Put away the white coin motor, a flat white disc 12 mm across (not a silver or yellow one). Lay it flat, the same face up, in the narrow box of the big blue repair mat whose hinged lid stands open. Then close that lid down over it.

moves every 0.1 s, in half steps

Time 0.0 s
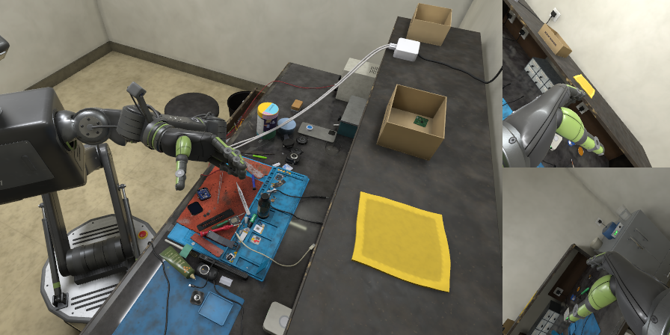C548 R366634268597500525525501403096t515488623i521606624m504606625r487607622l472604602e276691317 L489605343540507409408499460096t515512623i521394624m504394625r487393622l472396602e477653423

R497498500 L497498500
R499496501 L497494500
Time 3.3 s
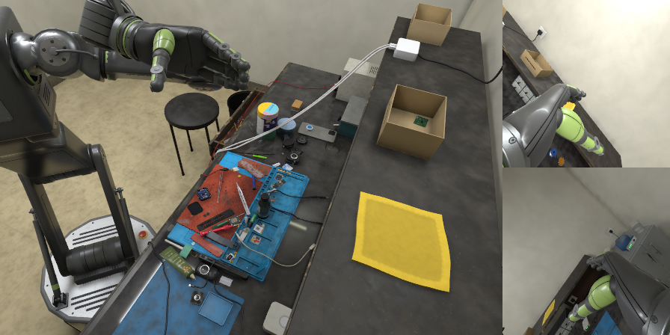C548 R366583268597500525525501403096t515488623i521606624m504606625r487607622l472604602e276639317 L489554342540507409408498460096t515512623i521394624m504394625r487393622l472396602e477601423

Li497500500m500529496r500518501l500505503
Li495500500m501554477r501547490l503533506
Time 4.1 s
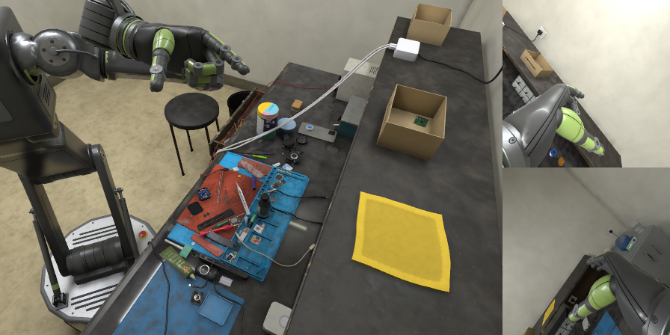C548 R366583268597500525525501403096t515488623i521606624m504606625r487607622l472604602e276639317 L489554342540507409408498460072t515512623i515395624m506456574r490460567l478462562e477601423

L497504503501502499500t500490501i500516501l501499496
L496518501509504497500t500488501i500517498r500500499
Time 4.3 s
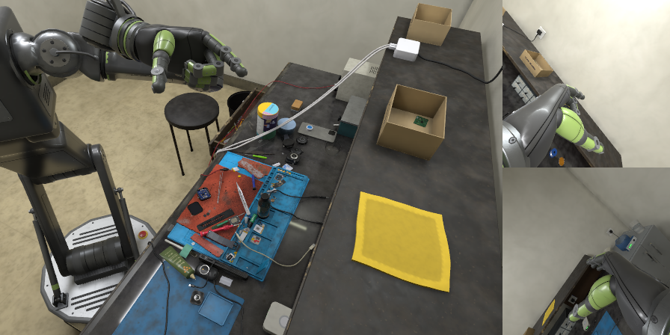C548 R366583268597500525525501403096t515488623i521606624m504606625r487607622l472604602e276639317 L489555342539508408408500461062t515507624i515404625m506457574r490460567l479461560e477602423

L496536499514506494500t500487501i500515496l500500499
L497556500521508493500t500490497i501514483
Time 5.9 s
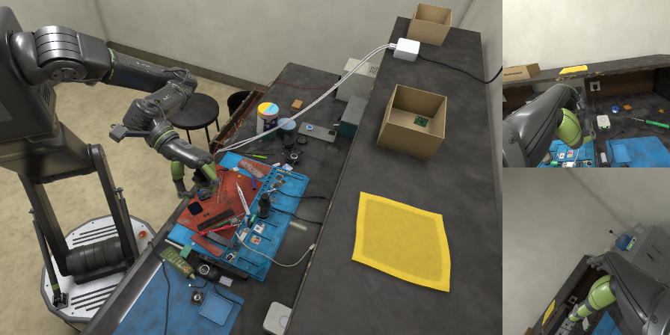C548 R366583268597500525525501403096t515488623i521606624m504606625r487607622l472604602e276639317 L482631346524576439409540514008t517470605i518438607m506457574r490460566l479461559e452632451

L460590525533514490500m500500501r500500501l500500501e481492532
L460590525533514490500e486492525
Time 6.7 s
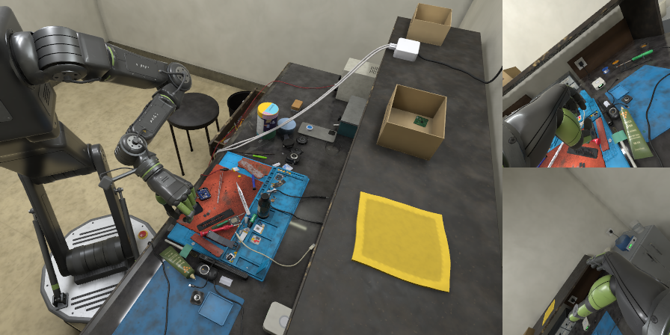C548 R366583268597500525525501403096t515488623i521606624m504606625r487607622l472604602e276639317 L466671357529592476421538549009t517470607i518435607m506457575r490460566l479461560e447632458

L489526508510504499500
hold
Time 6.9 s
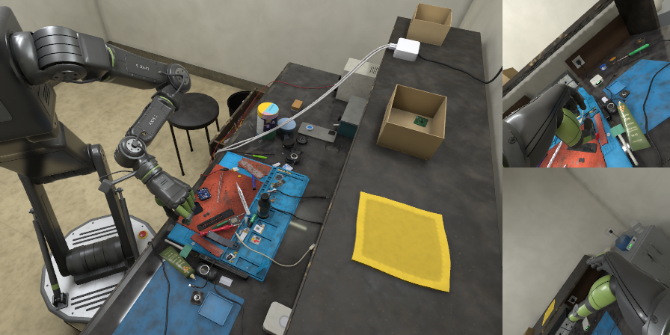C548 R366583268597500525525501403096t515488623i521606624m504606625r487607622l472604602e276639317 L465673358529593478422536551009t517470607i518435607m506457575r490460566l479461560e446633458

hold
L499496501
hold
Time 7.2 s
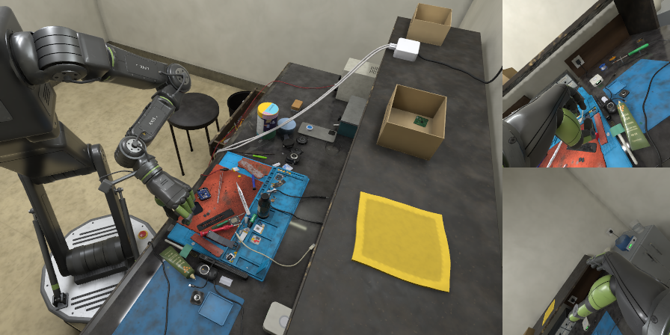C548 R366583268597500525525501403096t515488623i521606624m504606625r487607622l472604602e276639317 L465673358529593478422536551009t517470607i518435607m506457575r490460566l479461560e446632458

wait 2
L497496503
hold
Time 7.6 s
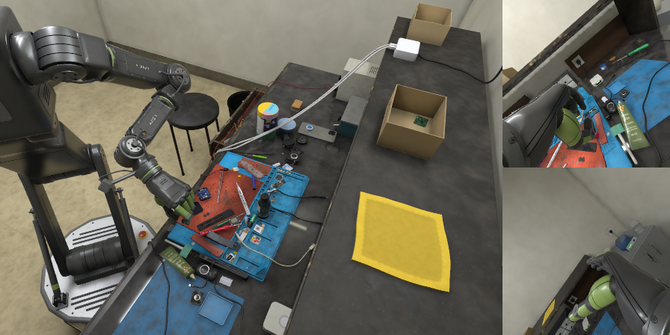C548 R366583268597500525525501403096t515488623i521606624m504606625r487607622l472604602e276639317 L465673358529593478422536551009t517470607i518435607m506457575r490460566l479461560e446632458

hold
hold
L501508501503500503500
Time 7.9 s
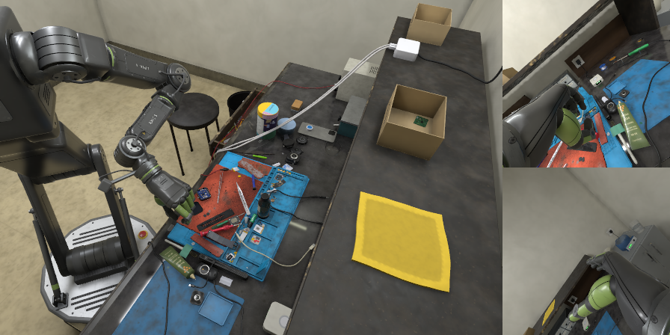C548 R366583268597500525525501403096t515488623i521606624m504606625r487607622l472604602e276639317 L465673358529593478422536551009t517470607i518435607m506457575r490460566l479461560e446632458

L503518500507498507500
L507528499510498513500
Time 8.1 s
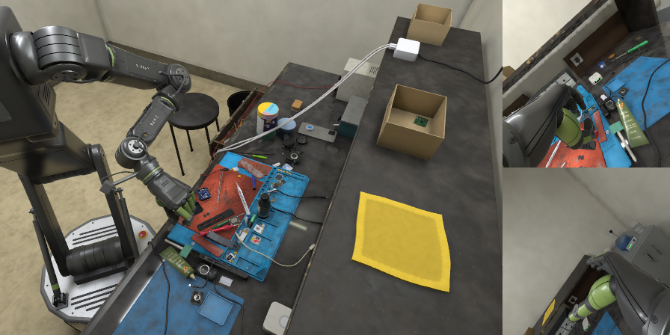C548 R366583268597500525525501403096t515488623i521606624m504606625r487607622l472604602e276639317 L465675358526594480421533551009t517470607i518435607m506457575r490460566l479461560e447633457

L510538499514498517500
L513548499517498520500e524498476
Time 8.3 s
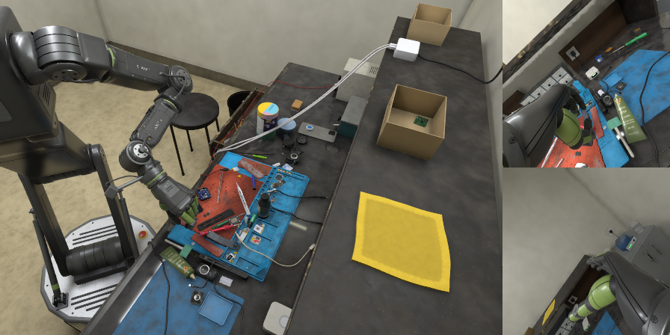C548 R366583268597500525525501403096t515488623i521606624m504606625r487607622l472604602e276639317 L466680358520597485418525552009t517470606i518435607m506457575r490460566l479461560e448633455

L514552500517496523500e524498473
L513548499515496521500
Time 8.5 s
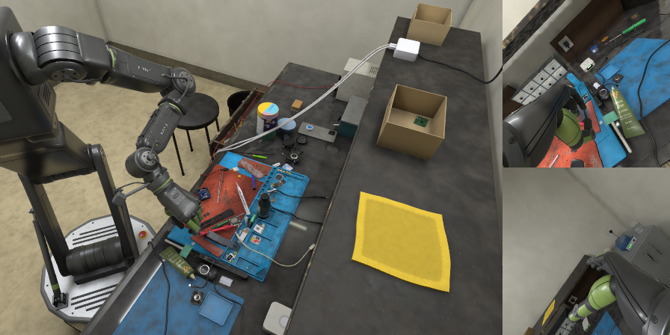C548 R366583268597500525525501403096t515488623i521606624m504606625r487607622l472604602e276639317 L467686358511599492416514552009t517470606i518435607m506457575r490460566l479461560e451633452

L508540500514498517500
L507528501510498513500
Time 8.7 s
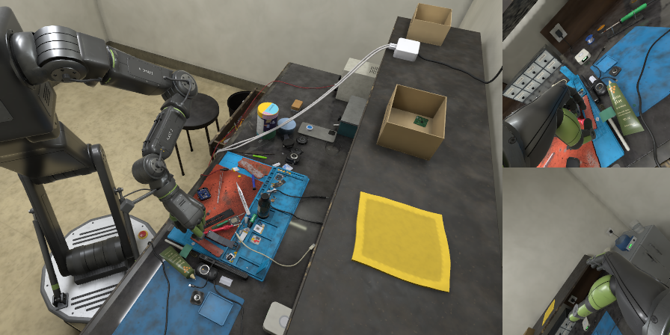C548 R366583267597500525525501403096t515488623i521606624m504606625r487607622l472604602e276639317 L468690358506600496415507552009t517470606i518435607m506457575r490460566l479461560e452634449

L504516501506500509500
L501506501
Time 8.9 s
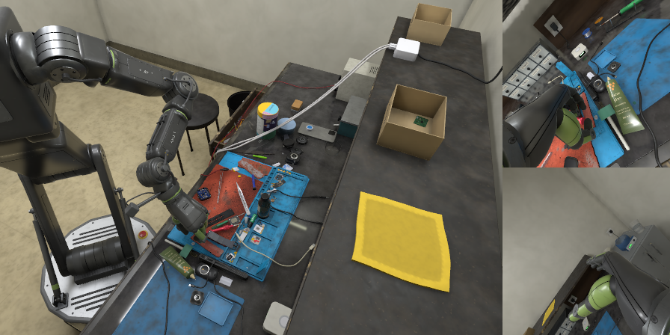C548 R366583268597500525525501403096t515488623i521606624m504606625r487607622l472604602e276639317 L469693358500600500414501552009t517470606i518435607m506457575r490460566l479461560e453634448

L499500501
hold
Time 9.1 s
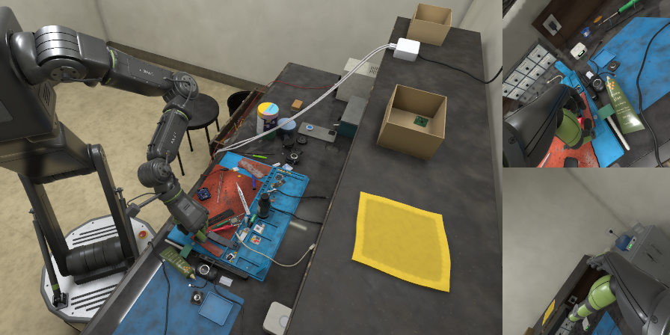C548 R366583268597500525525501403096t515488623i521606624m504606625r487607622l472604602e276639317 L469694358500600500415500552009t517470606i518435607m506457575r490460566l479461560e453634448

hold
L499510499
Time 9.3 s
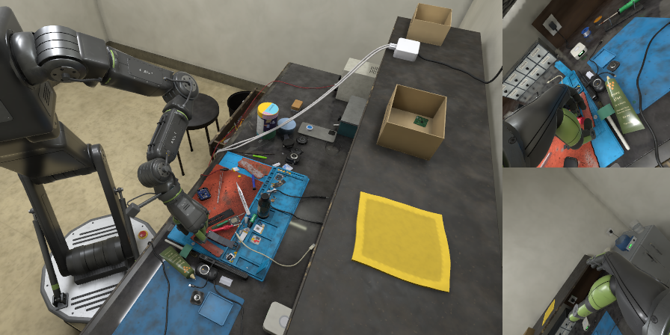C548 R366583268597500525525501403096t515488623i521606624m504606625r487607622l472604602e276639317 L469694358500600500415500552009t517470606i518435607m506457575r490460566l479461560e453634448

L499522496
L500526497
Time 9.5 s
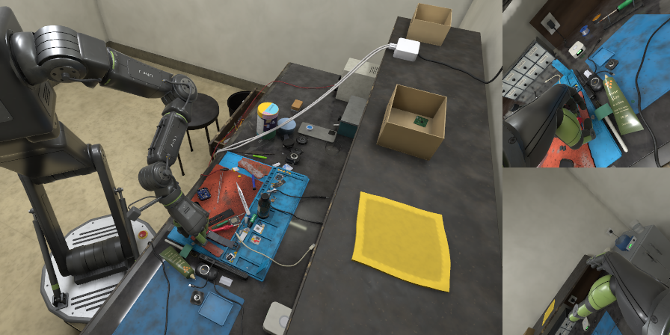C548 R366583268597500525525501403096t515488623i521606624m504606625r487607622l472604602e276639317 L469696358500600500415500552009t517470606i518435607m506457575r490460566l479461560e452635448

L500526500
L499520499
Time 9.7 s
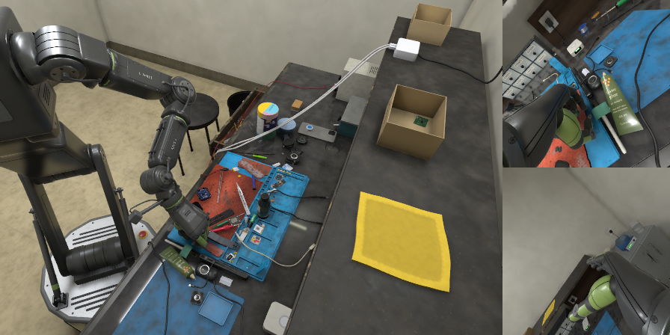C548 R366583268597500525525501403096t515488623i521606624m504606625r487607622l472604602e276639317 L469700357500600500415500552009t517470606i518435607m506457575r490460566l479461560e451637447

L500516500
L499514501
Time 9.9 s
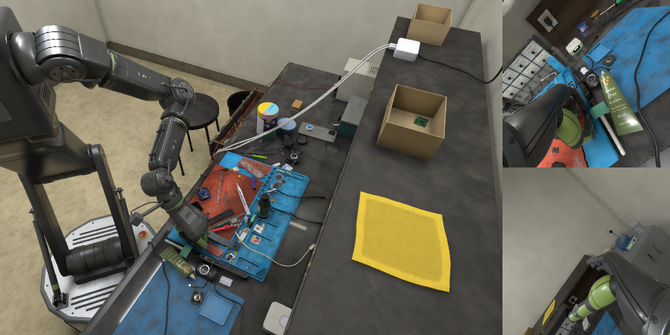C548 R366583268597500525525501403096t515488623i521606624m504606625r487607622l472604602e276639317 L469702357500600500415500552009t517470606i518435607m506457575r490460566l479461560e450638447

L499512501
L499506501
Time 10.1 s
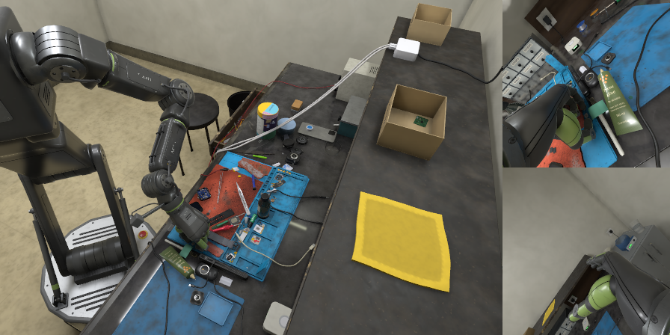C548 R366583268597500525525501403096t515488623i521606624m504606625r487607622l472604602e276639317 L469703357500600500415500552009t517470607i518436607m506457575r490460566l479461560e450639447

hold
hold
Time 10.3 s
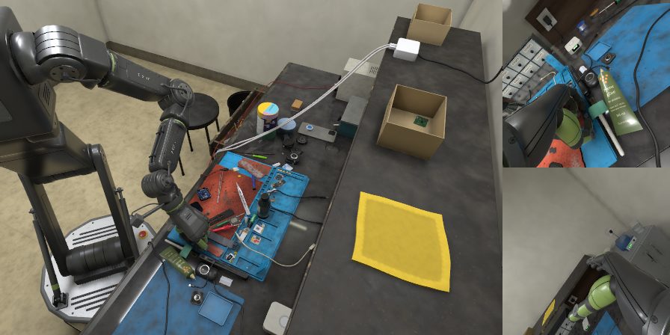C548 R366583268597500525525501403096t515488623i521606624m504606625r487607622l472604602e276639317 L469703357500600500415501552009t517470606i518436607m506457575r490460566l479461560e449639447

Li500500501
hold
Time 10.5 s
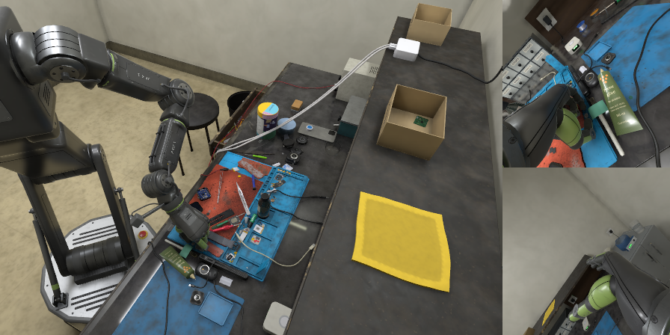C548 R366583268597500525525501403096t515488623i521606624m504606625r487607622l472604602e276639317 L469703357500600500415501552009t517470606i518436607m506457575r490460566l479461560e449639447

hold
Lt500495500i500504501
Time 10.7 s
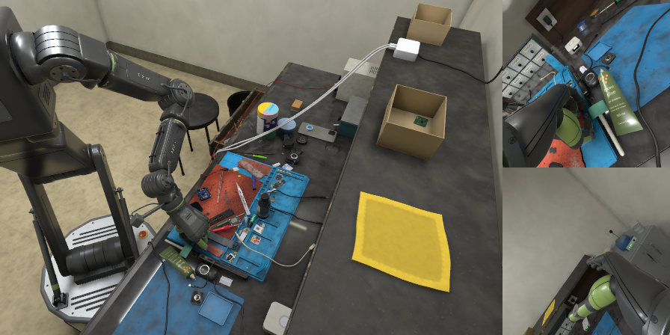C548 R366583268597500525525501403096t515488623i521606624m504606625r487607622l472604602e276639317 L469703357500600499415501552009t517470607i518436607m506457575r490460566l479461560e449639447

hold
Li500505501
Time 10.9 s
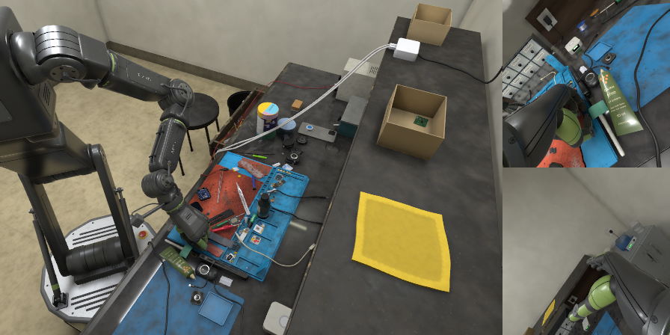C548 R366583268597500525525501403096t515488623i521606624m504606625r487607622l472604602e276639317 L469703357500600499415501552004t518467607i518438608m506457574r490460566l479461560e449639447

Lt500498500i501505500
Li501505500
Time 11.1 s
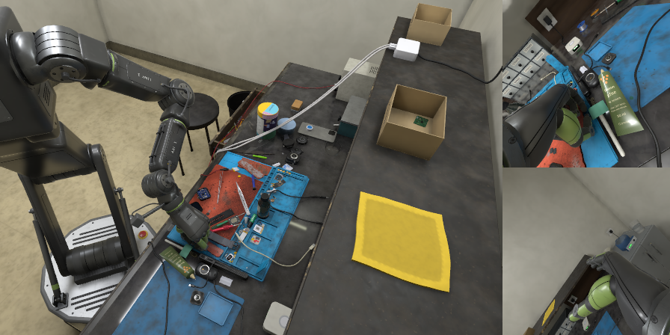C548 R366583268597500525525501403096t515488623i521606624m504606625r487607622l472604602e276639317 L469703357501600499414501552002t518466607i518440608m506457574r490460566l479461560e449639447

Lt500503500i501506500
Lt500504500i500505500
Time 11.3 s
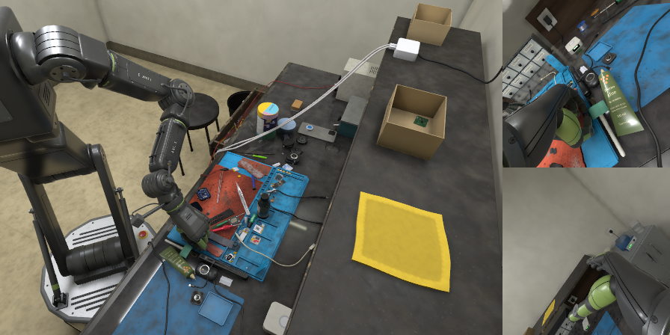C548 R366583268597500525525501403096t515488623i521606624m504606625r487607622l472604602e276639317 L469703357501600499414501552002t517467607i519443608m506457574r490460566l479461560e449639447

Li500505500
Li501505500
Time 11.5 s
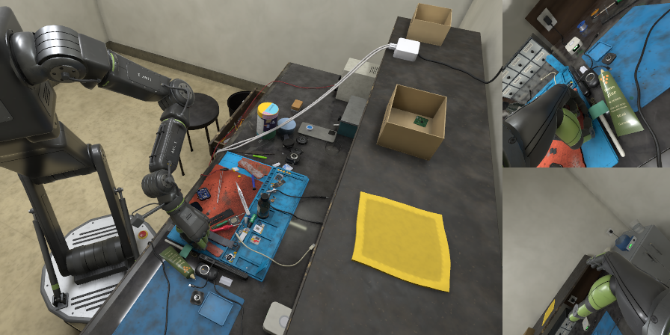C548 R366583268597500525525501403096t515488623i521606624m504606625r487607622l472604602e276639317 L469703357501600499414501552003t517469607i519444608m506457574r490460566l479461560e449639447

Lt500497499i500502499m500500499r500500499l500500499
Lt501495498i501503497m500500497r500500497l501500497
